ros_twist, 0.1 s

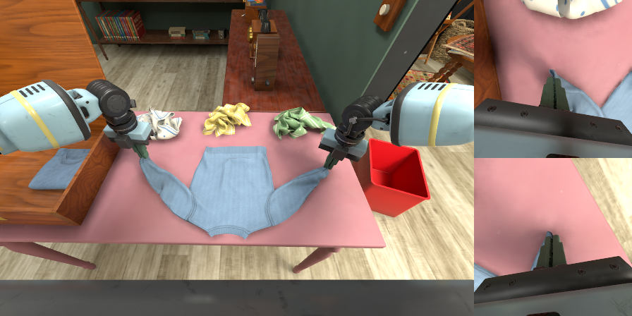R 553 -298 29, 0 1 -100, -48 -88 -1, 3. L 575 300 57, 1 -1 -100, -12 -99 1, 2. Base. Head 0 52. Camera 184 0 537, 62 0 -79, 0 -100 0

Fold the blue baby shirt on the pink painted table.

right_twist: {linear: {x: 0.000, y: 0.000, z: 0.000}, angular: {x: 0.00, y: 0.00, z: 0.00}}
right_gripper: {position: 0.000}
left_twist: {linear: {x: 0.004, y: -0.069, z: 0.082}, angular: {x: 0.00, y: -0.01, z: 0.12}}
left_gripper: {position: 0.000}
cmd_vel: {linear: {x: 0.000, y: 0.000}, angular: {z: 0.00}}
head: {pan: 0.00, tilt: 0.00}
